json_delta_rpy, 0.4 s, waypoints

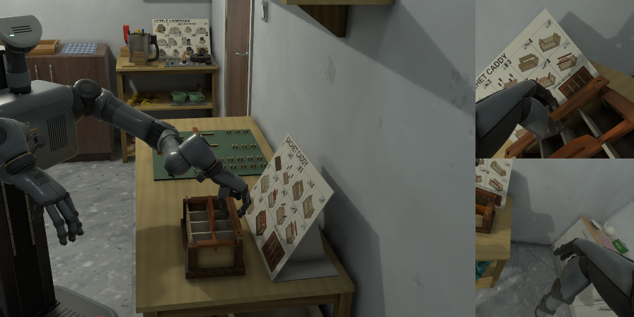R 535 -336 273, 0 0 -100, 100 0 0, 96, tips 17 -13 122, 29 106 123, 6 107 125, -18 107 121. L 712 139 130, -2 2 -100, -80 -60 0, 19, tips 16 -29 124, 25 -65 124, 6 -64 125, -14 -43 56. Base. Camera 1363 -1011 879, -45 80 -40, 87 49 2

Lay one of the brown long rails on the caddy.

{"right": {"position": {"x": -0.2, "y": 0.1, "z": 0.2}}, "left": {"position": {"x": -0.6, "y": 0.7, "z": -2.6}, "grip": 0.05, "thumb": {"thumb_x": 0.8, "thumb_y": -13.3, "thumb_z": -3.3}, "index": {"index_x": 0.0, "index_y": 5.9, "index_z": -1.6}, "middle": {"middle_x": 0.0, "middle_y": 7.9, "middle_z": -2.8}, "ring": {"ring_x": 0.2, "ring_y": -0.1, "ring_z": 0.0}}}
